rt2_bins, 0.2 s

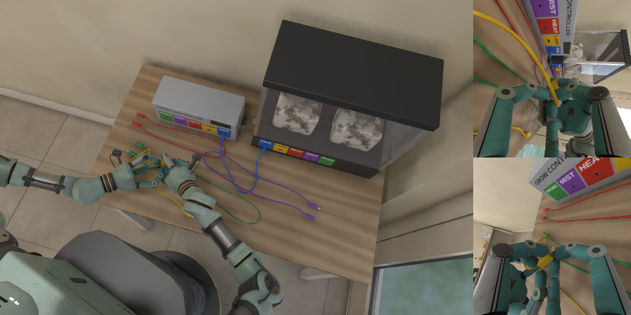R 467 185 86, 34 82 -46, -9 -45 -89, 8, tips 0 -16 133, 8 6 131, -7 8 130. L 441 191 90, 83 -52 -18, 40 34 85, 11, tips 0 13 133, 12 -7 133, -12 -7 132. Base. Camera 245 -186 1101, 33 17 -93, 54 -84 4

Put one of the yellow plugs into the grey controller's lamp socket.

0 128 128 128 128 128 128 255 128 128 128 128 128 128 128 128 128 128 128 128 128 128 128 250 128 126 128 126 129 128 131 130 128 128 128 128
